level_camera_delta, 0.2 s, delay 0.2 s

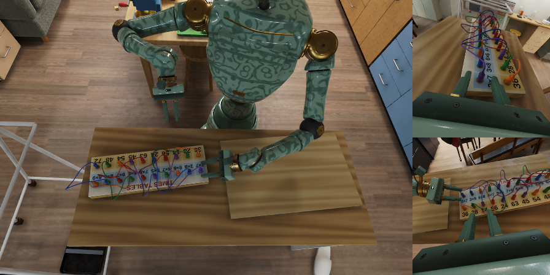R -97 773 481, 10 71 -70, -99 0 -14, 25. L 32 907 325, -88 48 -2, -2 1 100, 45. Base. Camera 1849, 4 89 46, 100 -4 0

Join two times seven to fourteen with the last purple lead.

R500500500 L546433503500501488500 B500500500
